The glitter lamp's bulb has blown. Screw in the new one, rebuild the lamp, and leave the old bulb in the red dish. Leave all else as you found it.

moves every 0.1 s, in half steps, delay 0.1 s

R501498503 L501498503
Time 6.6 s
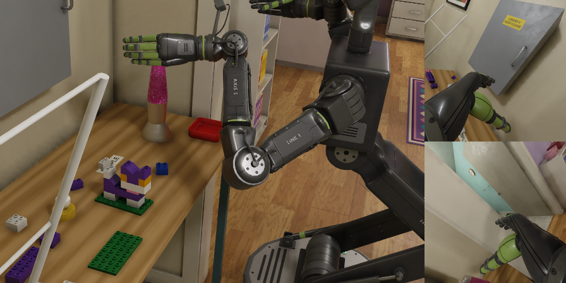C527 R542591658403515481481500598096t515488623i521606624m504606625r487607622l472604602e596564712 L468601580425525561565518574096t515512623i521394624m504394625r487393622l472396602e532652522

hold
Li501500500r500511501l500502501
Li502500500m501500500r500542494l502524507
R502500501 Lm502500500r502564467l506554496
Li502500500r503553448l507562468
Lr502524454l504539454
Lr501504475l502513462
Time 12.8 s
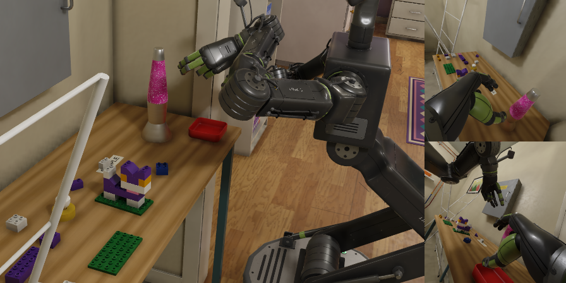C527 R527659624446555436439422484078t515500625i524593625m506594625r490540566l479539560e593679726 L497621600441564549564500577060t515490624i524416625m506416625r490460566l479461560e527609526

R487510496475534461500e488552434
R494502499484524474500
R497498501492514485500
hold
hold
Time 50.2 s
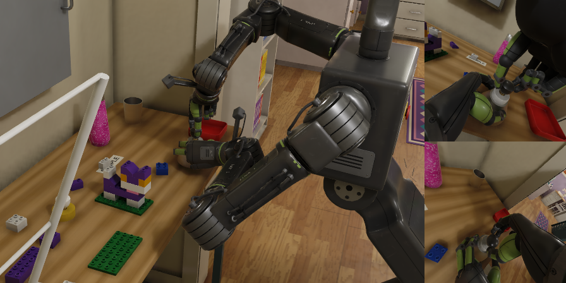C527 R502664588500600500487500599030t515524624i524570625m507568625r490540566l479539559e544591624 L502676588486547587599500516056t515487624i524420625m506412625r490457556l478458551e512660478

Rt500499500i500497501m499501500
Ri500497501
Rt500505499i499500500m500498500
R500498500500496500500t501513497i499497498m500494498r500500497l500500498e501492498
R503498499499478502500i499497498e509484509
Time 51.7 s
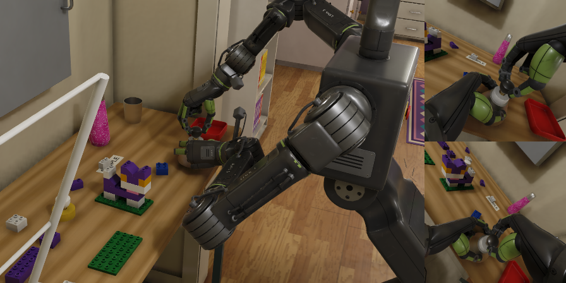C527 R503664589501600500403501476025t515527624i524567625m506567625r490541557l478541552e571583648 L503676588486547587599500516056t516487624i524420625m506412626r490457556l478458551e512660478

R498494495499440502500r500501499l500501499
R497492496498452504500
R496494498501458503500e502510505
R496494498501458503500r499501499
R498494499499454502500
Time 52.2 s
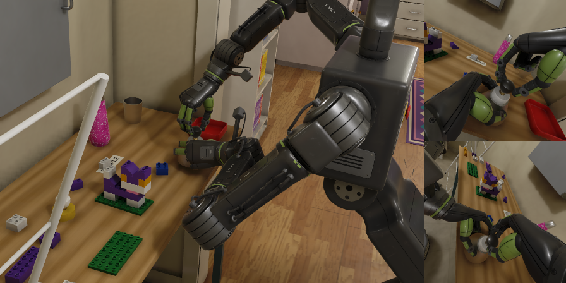C527 R502664589500600501425501434025t516527624i524567625m506567625r490542556l478542551e572581648 L502676588486547587599500516056t516487624i524420625m506412626r490457556l478458551e512660478

R498494499499446502500
R498494499500436500500
R499494497500430500500e476554495
R499494497501416503500t498518495m499490496r500501500
R499494497501400503500e438536463
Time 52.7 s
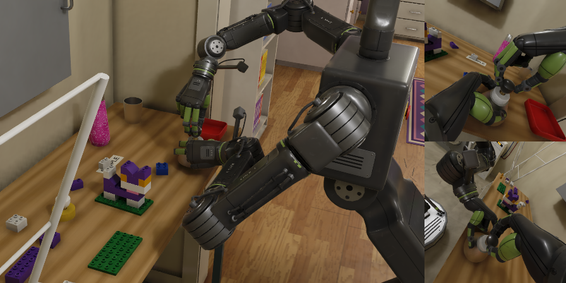C527 R502664589499600501478501403025t517527624i524568625m506567625r490543556l478542551e568597649 L503676588486547587599500516056t517487624i524420625m506413626r490457556l478458551e512660478

R499496497500392500500
R500496496500388500500 Lt499464491m500518497
R500496496502388501500e419508425
R502498496502388501500
R502498496502388501500e438500423
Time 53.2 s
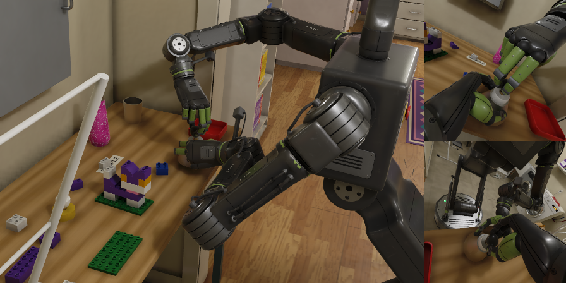C527 R502664589499600499571500430025t517528624i524568625m505567625r490543556l478542551e549602633 L503676588486547587599500516056t516487624i524420625m506413626r490457556l478458551e512660478

R502498496503388499500t497517494
R501498498504388500500e459490433
R504498497504390502500
R504498497504406502500e482482464
R503498499503430499500
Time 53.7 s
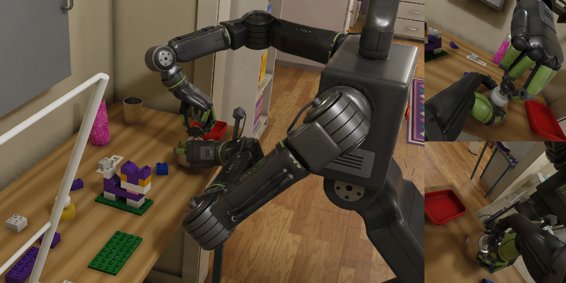C527 R502663589499600499598501521025t514528624i524567625m505567625r490543556l478542551e540599618 L502676588486547587599500516056t515487624i524420625m506412626r490457556l478458551e512660478

R503498499503460499500
R504498500502484501500
hold
R502498501500500500500
hold
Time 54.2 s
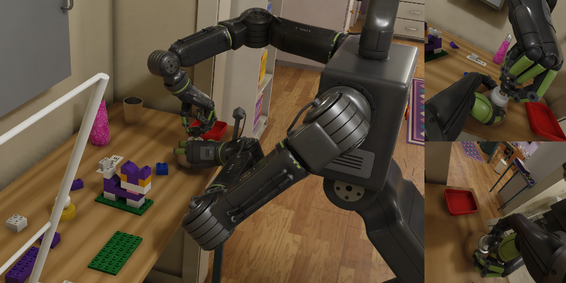C527 R502663589500600500592500538025t514527624i524567625m505567625r490543556l478542551e539598617 L502676588486547587599500516056t515487624i524420625m506412626r490457556l478458551e512660478

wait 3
R503496499t500511497i499497499m501494497
Rt500502500i500499500m500499500
Rt500498500i500502500m500502500
R502496501500504500500t500496500i500504500m499504500
R502496501500524500500t500494500i500507500m500507500r500499501l500499501
R502498501500548500500t501494500i500506500r500500503
R502498501498576499500m501504500r500499504l501498505e510510520
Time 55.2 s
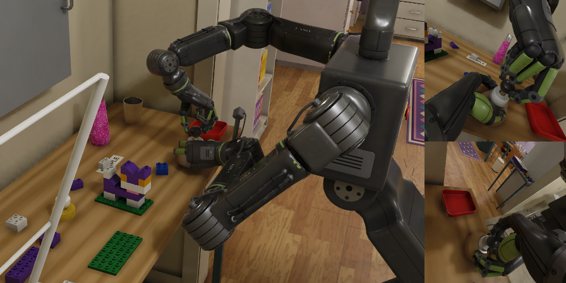C527 R502663589500600500596500526036t514522624i524572625m505573625r490543557l478541551e539599618 L502676588486547587599500516056t515487624i524420625m506412626r490457556l478458551e512660478

R502498501498598499500t501498500m501501500r500499503l501499503
R500496500498608499500i500500501r500498506l501499506e529512550
R502498501498610499500
R502496501498610499500r500499504l500499504e551502569
R502496501498610499500r500500502l500500502
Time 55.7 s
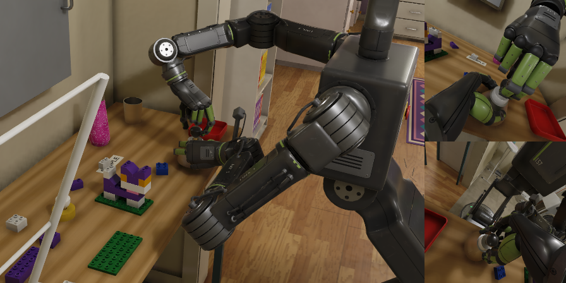C527 R502663589500600500579500438041t515519624i524575626m506575625r490541564l479539558e549601632 L502676588486547587599500516056t515487624i524420625m506412626r490457556l478458551e512661478

R502496501498610499500e570496574
R503496499498610499500r500500501 Le499496502
R503498499498610499500e579478561
R503502499498608499500
R501494498497596501500e553450528
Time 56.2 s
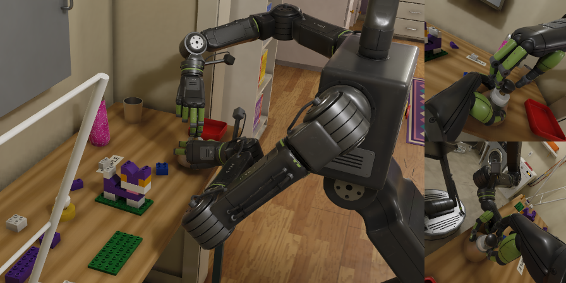C527 R502664589501600501487501401041t515519624i524575626m506575625r490540566l478539560e568597649 L503676588486547587599500516056t515487624i524420625m506412626r490457556l478458551e512660478

R502498496498584499500
R503498495498574499500e518426495
R501498494497560501500
R503498495498546499500
R502498496499542497500e489444472
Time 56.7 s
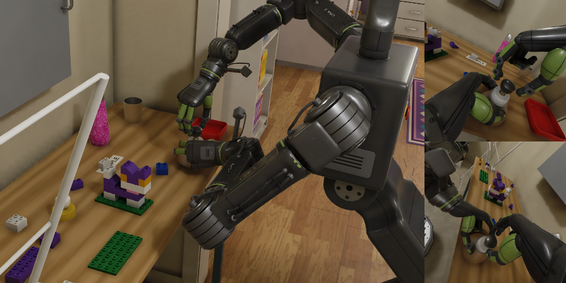C527 R502663589500600500426500432041t515519624i524575626m506575625r490540566l478539560e572579647 L503676588486547587599500516056t515487624i524420625m506412626r490457556l478458551e512660478

R504498497501542498500e496476489
R504498497500542500500e503516508
R503500499498552499500
R500500500499566497500
R498498499501574498500
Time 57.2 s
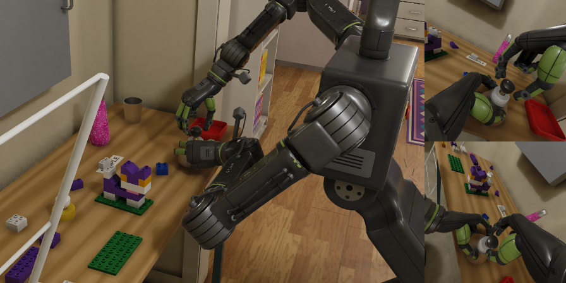C527 R503664589501600500405501470041t515519624i524575626m506575625r490540566l478539560e571581647 L503676588486547587599500516056t515487624i524420625m506412626r490457556l478458551e512660478

R498498499500586500500
R501500498500602500500e436510458
R501500498501610498500
R502500496499610497500e421506428
R502500496499612497500
